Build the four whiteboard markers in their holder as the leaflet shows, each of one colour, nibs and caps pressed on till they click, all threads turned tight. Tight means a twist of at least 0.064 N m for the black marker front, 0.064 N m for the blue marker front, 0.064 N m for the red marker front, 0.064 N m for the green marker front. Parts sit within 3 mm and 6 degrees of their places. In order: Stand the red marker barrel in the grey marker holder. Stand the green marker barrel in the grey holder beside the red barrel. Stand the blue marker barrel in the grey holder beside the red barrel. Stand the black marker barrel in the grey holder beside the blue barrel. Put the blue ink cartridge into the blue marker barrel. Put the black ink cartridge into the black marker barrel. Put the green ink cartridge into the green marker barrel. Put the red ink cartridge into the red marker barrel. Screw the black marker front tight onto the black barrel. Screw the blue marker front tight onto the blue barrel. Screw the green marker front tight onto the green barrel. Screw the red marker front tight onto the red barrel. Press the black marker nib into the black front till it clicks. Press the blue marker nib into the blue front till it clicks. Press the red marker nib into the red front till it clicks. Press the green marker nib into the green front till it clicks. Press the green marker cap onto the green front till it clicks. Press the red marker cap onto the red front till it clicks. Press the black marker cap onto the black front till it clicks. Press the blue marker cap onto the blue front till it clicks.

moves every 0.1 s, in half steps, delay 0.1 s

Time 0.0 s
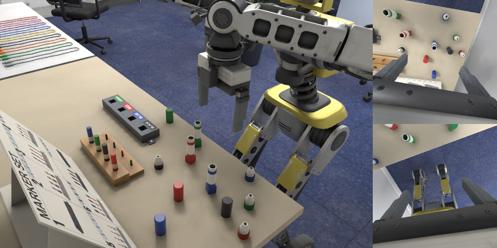C535 R526596466500600500445500584110e482553522 L519593390500600500555500416110e587550368

hold
B504500499
B515500497
B530500495
B544500493
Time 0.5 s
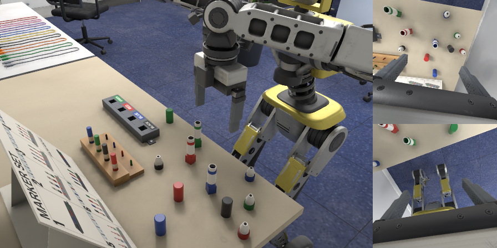C535 R523595464500600500446500584110e480552521 L515593388500600500554500416110e584550367

B553500491
B557499490
B557499490
B552499491
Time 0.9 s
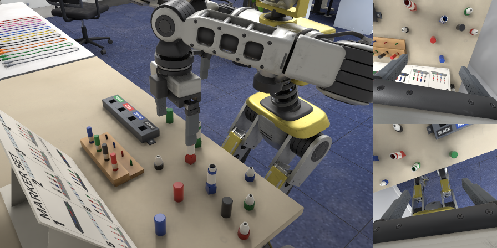C535 R502596453500600500448500586110e462552512 L492593378500600500552500414110e562550355

B544500492
B532500494
B518500497
hold
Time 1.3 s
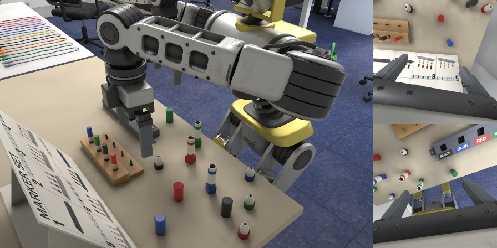C535 R486596446500600500450500587110e446553505 L474593370500600500550500413110e542550345

hold
hold
hold
hold
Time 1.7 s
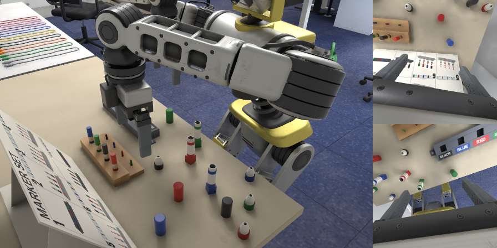C535 R487596446500600500450500587110e445553504 L475593370500600500550500413110e541550345

hold
R509510488500508500460
R516524472500518500460
R524536459500528500460
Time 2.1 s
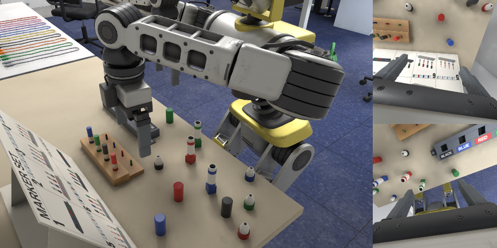C535 R488597444500600500454500589078e445552503 L475593370500600500550500413110e541550345

R530544451500534500470
R532546447500538500500
R532546447500538500500
R530548448499536498500
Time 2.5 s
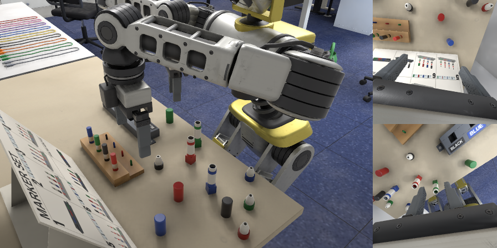C535 R494607433500600501479499598040e447553489 L474593370500600500550500413110e541550345

R530548448497536500500e519504440
R529550449498538501500
R527552453500536500500
R520548467499530498500
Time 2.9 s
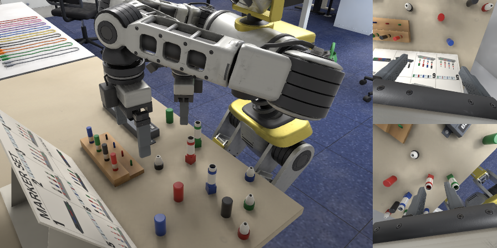C535 R501618422500600501507499600040e451554475 L475593370500600500550500413110e541550345

R511538481497522500500
R505520493
R503506498500502500500
hold
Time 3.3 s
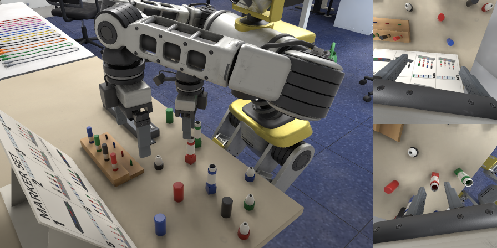C535 R503625418500600500520500598040e453558469 L474593370500600500550500413110e541550345

hold
R503510498
R509524495
R508536497
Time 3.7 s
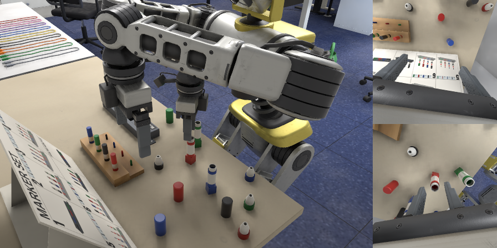C535 R503627418500600500520500598040e453558468 L474593370500600500550500413110e541550345

R502542499
R500538500
R500530500
R500516500
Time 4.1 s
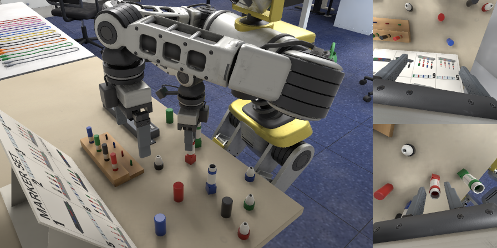C535 R504635417500600500520500598040e453563466 L474593370500600500550500413110e541550345

hold
R500500500
R500500500500502500473
hold
R500500500500500500500
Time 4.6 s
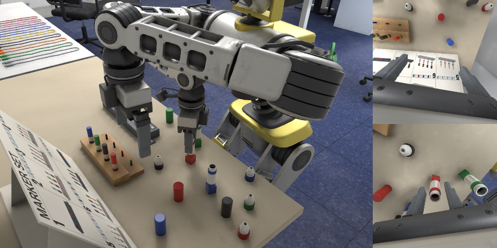C535 R504636417500600500521500598036e453564465 L474593370500600500550500413110e541550345

hold
hold
hold
R498474501500500500490
R495448507500502500500
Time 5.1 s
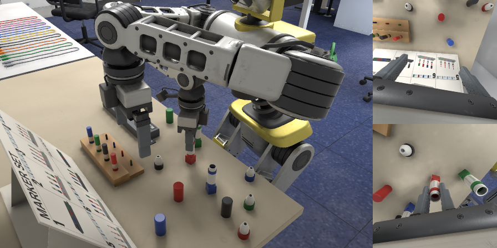C535 R504636417500600500521500598021e453564465 L474593370500600500550500413110e541550345

R476436524500504500500
R453438547500504500500
R437452562500506500500
R429470571500506500500e471482606
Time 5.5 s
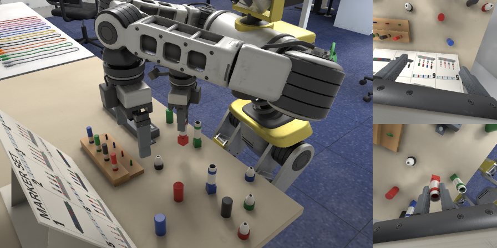C535 R497622424500600499524501597021e450557475 L474593370500600500550500413110e541550345

R426482574503506500500e475494611
R424490575503506500500e482508613
R424496575500506500500e492514616
R424498578500506500500e501518618
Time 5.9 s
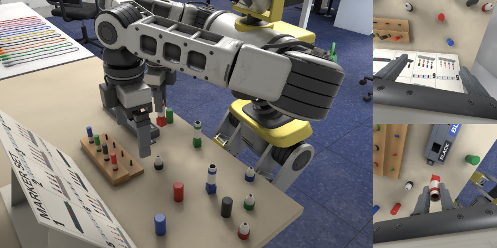C535 R480619441500600500528500596021e444556500 L474593370500600500550500413110e541550345

R425498576501506502500e511518611
R424500575503506500500e519520605
R423502573503506500500
R422504576501506502500
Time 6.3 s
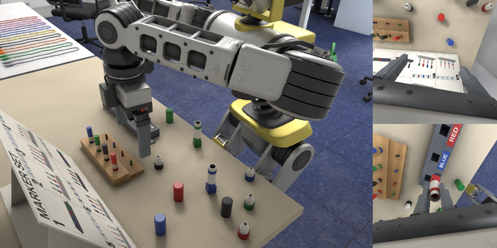C535 R463618458501600500533500594021e446561526 L474593370500600500550500413110e541550345

R424508575501506502500
R429514571500506500500
R445524556
R461528538501502502500
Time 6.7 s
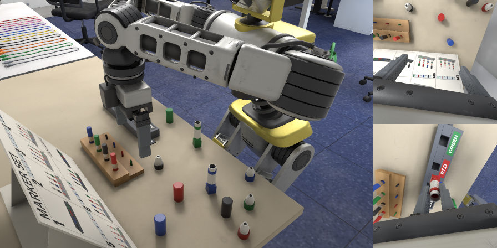C535 R448621474501600499537500593021e454567544 L474593370500600500550500413110e541550345

R481518518501502502500
hold
hold
hold
